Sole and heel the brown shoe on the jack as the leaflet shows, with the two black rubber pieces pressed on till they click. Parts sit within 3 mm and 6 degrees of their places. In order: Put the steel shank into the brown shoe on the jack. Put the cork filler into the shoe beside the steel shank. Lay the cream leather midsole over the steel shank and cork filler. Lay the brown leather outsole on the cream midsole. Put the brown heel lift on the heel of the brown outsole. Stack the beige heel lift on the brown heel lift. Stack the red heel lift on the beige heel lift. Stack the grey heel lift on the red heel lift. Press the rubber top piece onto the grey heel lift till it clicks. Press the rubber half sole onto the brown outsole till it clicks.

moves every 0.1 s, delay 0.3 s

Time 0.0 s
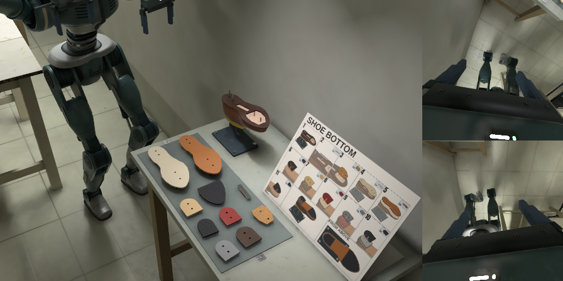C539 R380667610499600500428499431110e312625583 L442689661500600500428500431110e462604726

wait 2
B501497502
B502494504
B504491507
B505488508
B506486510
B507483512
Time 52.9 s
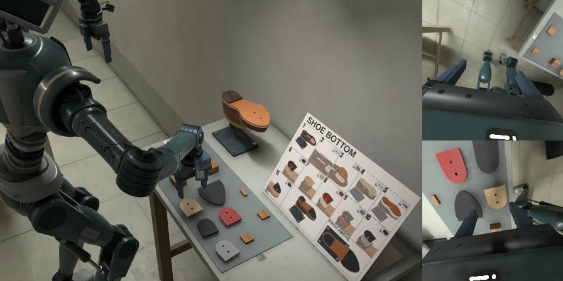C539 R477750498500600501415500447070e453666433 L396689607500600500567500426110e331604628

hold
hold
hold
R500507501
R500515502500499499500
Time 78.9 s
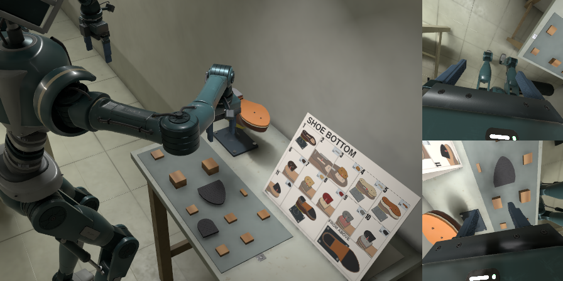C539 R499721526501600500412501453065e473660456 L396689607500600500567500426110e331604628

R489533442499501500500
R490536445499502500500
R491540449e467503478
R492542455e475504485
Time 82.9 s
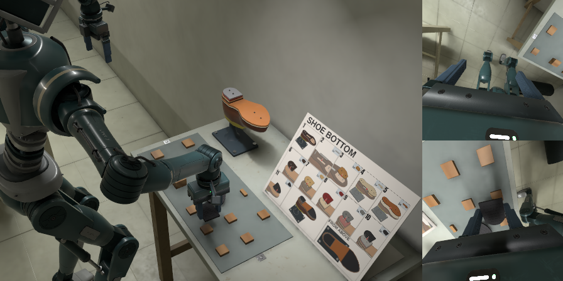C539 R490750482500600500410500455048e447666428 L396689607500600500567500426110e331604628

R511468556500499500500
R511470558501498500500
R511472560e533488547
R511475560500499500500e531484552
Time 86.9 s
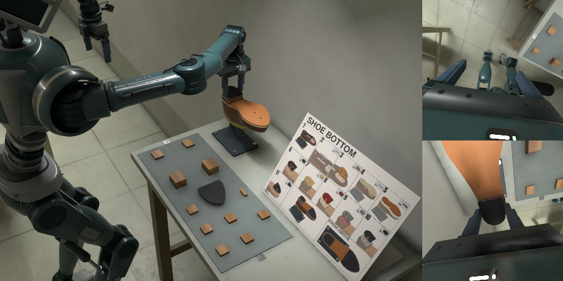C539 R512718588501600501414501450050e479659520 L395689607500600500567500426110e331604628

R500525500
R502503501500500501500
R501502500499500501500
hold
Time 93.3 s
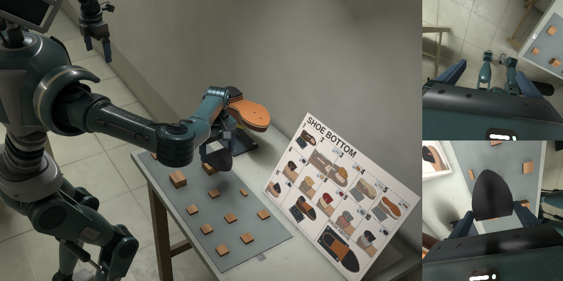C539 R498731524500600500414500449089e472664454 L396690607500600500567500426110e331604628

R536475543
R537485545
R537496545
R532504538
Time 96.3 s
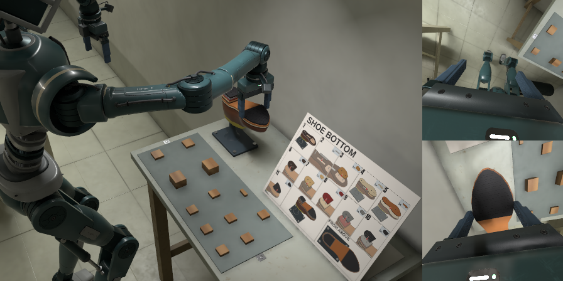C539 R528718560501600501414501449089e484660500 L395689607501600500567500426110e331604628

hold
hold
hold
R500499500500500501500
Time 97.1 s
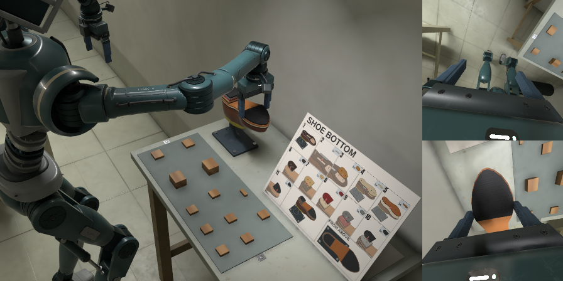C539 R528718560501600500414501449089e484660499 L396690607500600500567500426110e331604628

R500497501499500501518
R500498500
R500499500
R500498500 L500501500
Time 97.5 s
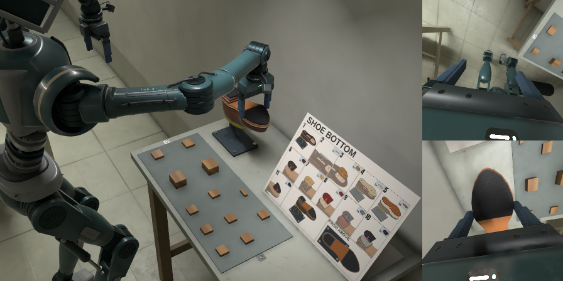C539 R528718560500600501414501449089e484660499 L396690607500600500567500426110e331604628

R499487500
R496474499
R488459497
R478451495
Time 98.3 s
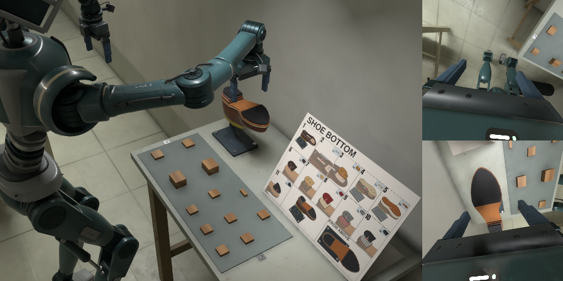C539 R521699559500600500414500449107e483653496 L396690607500600500567500426110e331604628

R484496496
hold
R499501500
hold
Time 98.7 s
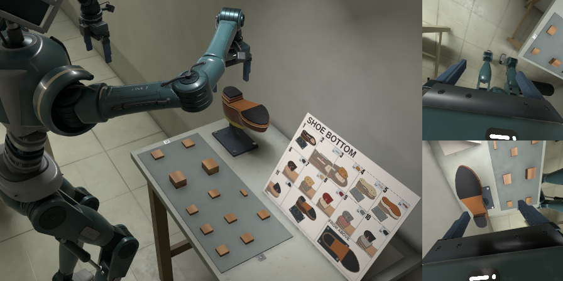C539 R506690556500600500414500449107e482649487 L395690607500600500567500426110e331604628

hold
hold
hold
hold
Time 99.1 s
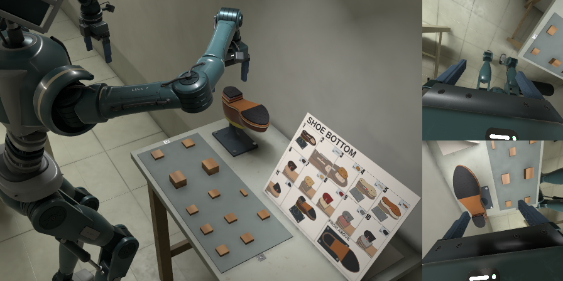C539 R506690556500600500414500449107e482649486 L396690607500600500567500426110e331604628

hold
hold
hold
hold
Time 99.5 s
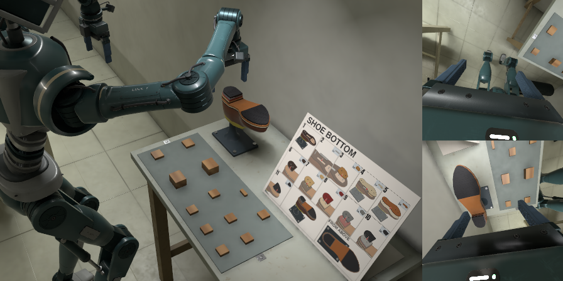C539 R506690556500600500414500449107e482649486 L396690607500600500567500426110e331604628

hold
hold
hold
hold
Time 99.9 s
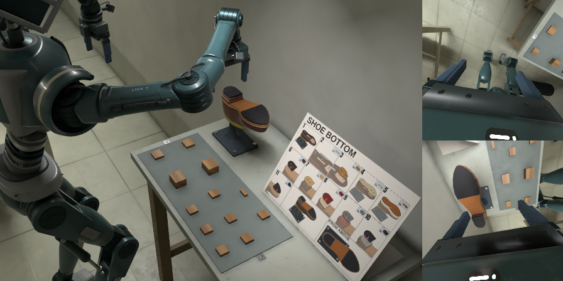C539 R506690556500600500414500449107e482649486 L396690607500600500567500426110e331604628

done
